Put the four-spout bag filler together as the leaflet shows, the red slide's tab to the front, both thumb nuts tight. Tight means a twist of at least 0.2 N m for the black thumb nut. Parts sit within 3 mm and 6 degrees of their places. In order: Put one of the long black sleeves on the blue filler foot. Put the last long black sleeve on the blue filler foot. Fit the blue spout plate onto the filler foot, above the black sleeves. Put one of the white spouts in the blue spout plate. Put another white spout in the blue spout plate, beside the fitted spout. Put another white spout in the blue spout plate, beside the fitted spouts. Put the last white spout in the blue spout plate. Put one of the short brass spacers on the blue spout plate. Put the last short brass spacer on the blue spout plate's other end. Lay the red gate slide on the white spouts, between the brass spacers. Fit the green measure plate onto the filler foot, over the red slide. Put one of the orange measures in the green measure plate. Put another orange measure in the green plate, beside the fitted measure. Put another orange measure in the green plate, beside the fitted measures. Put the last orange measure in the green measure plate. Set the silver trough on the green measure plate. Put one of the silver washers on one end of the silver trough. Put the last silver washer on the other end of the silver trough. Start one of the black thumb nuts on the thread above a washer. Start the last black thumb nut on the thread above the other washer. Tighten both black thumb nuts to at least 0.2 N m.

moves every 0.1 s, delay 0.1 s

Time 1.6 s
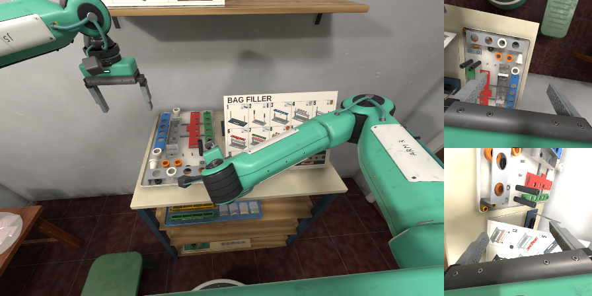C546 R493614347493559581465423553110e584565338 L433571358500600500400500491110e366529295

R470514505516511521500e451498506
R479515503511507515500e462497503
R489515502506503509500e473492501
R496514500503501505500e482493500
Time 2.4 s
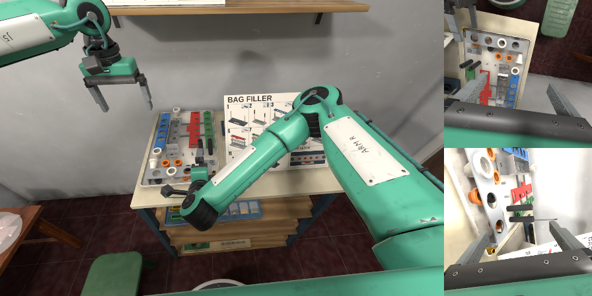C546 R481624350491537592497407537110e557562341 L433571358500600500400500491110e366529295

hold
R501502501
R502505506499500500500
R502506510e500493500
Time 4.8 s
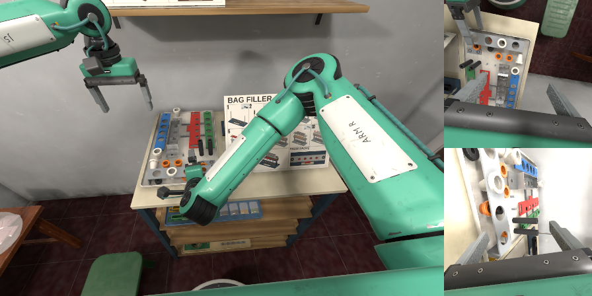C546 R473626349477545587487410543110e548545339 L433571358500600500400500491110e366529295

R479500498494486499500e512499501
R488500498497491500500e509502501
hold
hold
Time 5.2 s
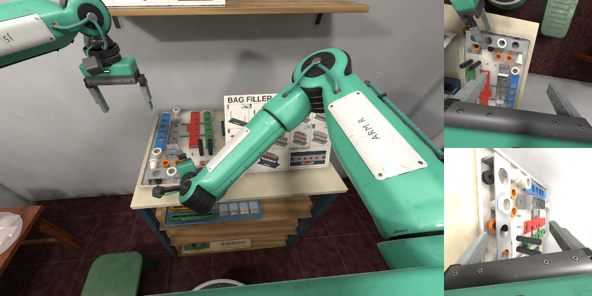C546 R465626349463551578479414546110e551542339 L433571358500600500400500491110e366529295

R501499499500500500500
hold
R500501502
R498503506
R497505509
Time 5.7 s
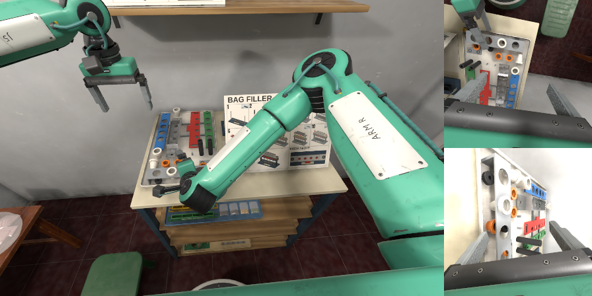C546 R464627350463551578479414546110e551543339 L433571358500600500400500491110e366529295

R496506510
R496505510
R496504508
R497502508501500501500
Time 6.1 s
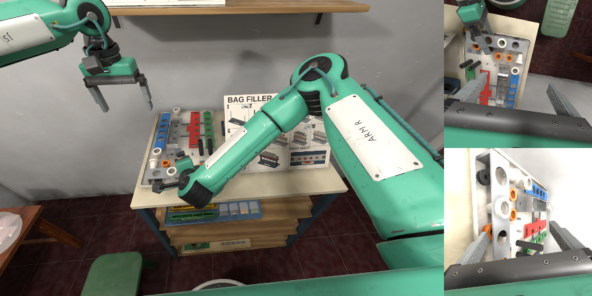C546 R462629354463551578478414546110e551545339 L433571358500600500400500491110e366529295

R497501508502500501500
R496501507506500503500e474482494
R496501506510500505500e432451477
R496497508512500505500e416447465
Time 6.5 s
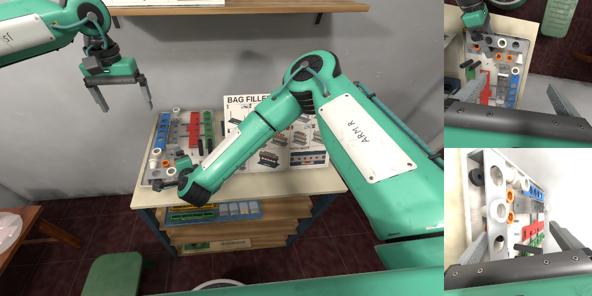C546 R460631358462545581481411541110e546543338 L433571358500600500400500491110e366529294

R497496510510501504500e436469469
R499496508507501503500e464489481
Re485498492
R504497497501500501500
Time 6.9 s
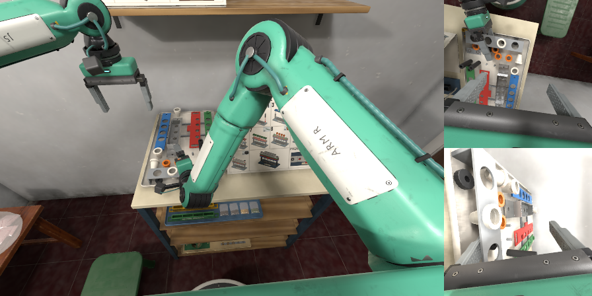C546 R459630362460532586487405529110e521528327 L433571358500600500400500491110e367529295

R507495487
R509493480e506497502
R511491477e509498504
R512491476e509500504
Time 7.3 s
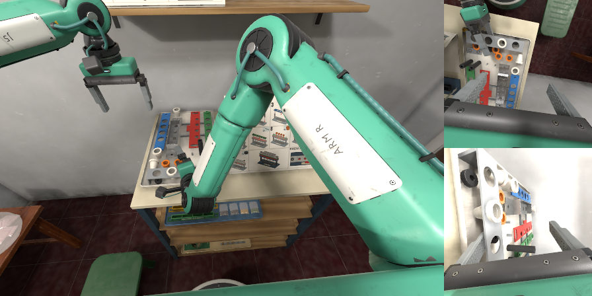C546 R462628356459531586487405529110e521527327 L433571358500600500400500491110e367529295

R512492476e510500505
R506494481499501499500e511504506
R495497489496503499500e512509508
R484500496492506499500e515516511
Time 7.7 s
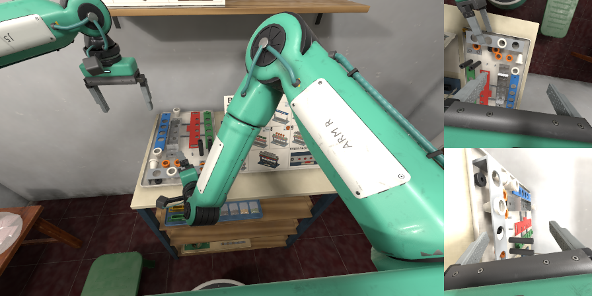C546 R465625348461533586486406530110e525527328 L433571358500600500400500491110e366529295

R475502500490508498500e513524512
R471503503489510497500e505526509
R469504503489511497500e493521503
R469503502489511497500e486519499
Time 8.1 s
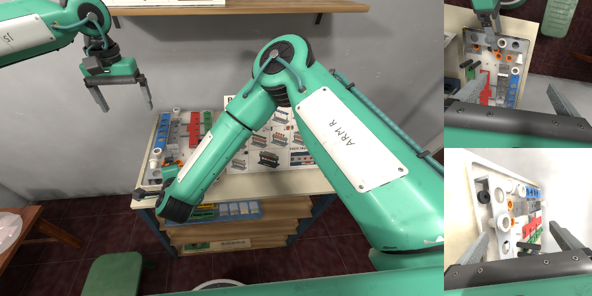C546 R454627348473547584488412546110e529535332 L433571358500600500400500491110e366529295

R469503500490511497500e486528500
R473502501491511497500e486527499
R479503501493509498500e486521497
R486501501496506499500e489515497
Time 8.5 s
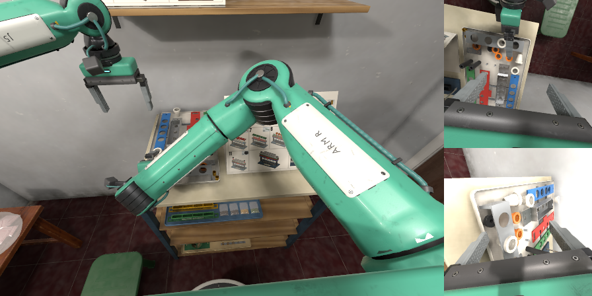C546 R442628349490560579493420559110e523545332 L433571358500600500400500491110e367529295

R493500499e495511499
hold
R502498499500500500500
hold
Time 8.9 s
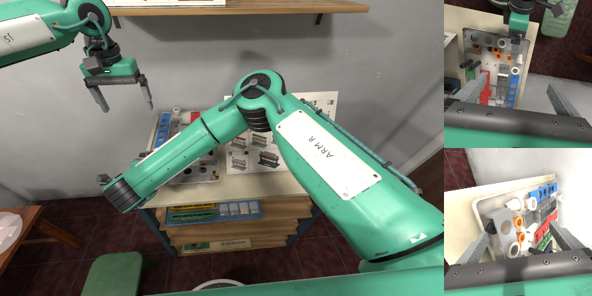C546 R439629349493562578494421562110e520549331 L433571358500600500400500491110e367529295

hold
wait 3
R502498499
hold
hold
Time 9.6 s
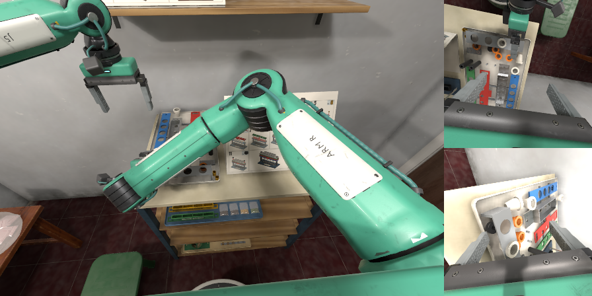C546 R439628349493562578494422562110e520549331 L433571358500600500400500491110e367529295

hold
R501502504498500500500
R501505508497500500500
R501506510
R500506510502500500500
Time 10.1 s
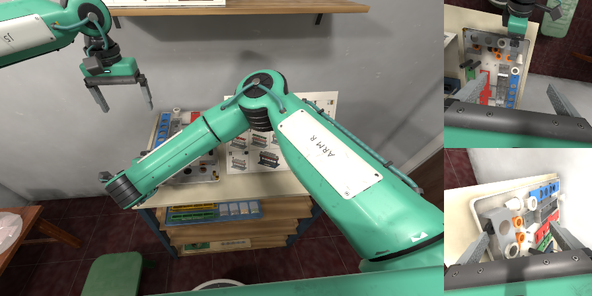C546 R439630351493564577494423564110e521550332 L433571358500600500400500491110e367529295

R500503510509500501500
R499499510515500502500e494513498
R500498513520500502500e491520497
R500496512522500502500e488517495
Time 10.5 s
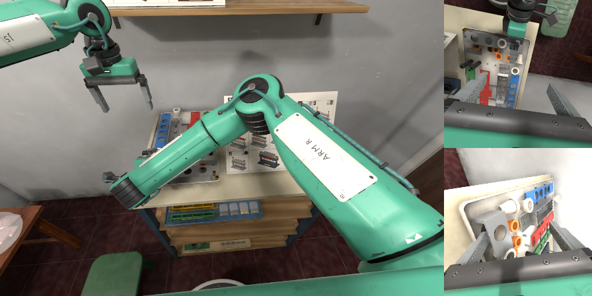C546 R438631356493555583495417555110e519553332 L433571358500600501400500491110e367529295

R499496510518500502500
R500497508512500501500
R500498505
R501498501
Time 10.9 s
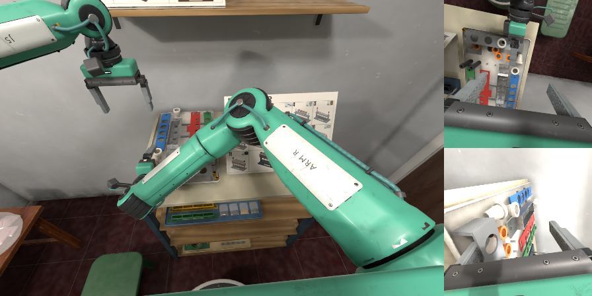C546 R438631360492533594497406533110e515558329 L433572358500600500400500491110e367529295

R502497493
R503495485
R503493480
R503492478
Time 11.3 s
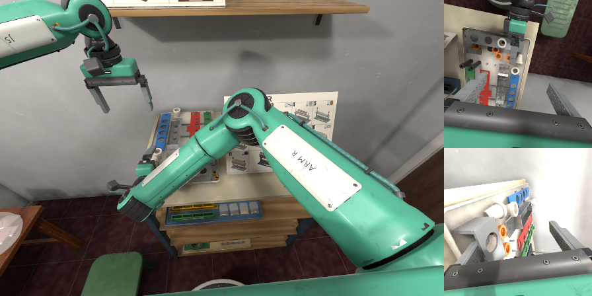C546 R438630358492532594497405532110e515558329 L433572358500600500400500491110e367529295

R503492478
R503492479
R502493481
R502494484
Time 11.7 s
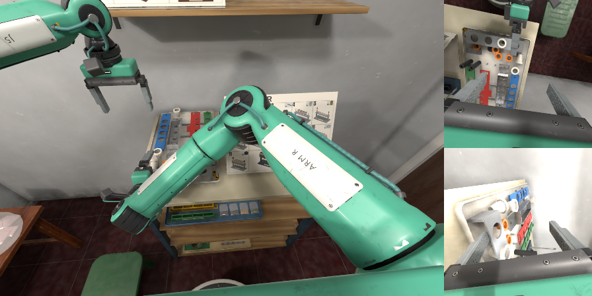C546 R439627350492532594497405532110e514556328 L433572358500600500400500491110e367529295

R502496490
hold
hold
hold
R505496497494501503500 L494502494500497500500
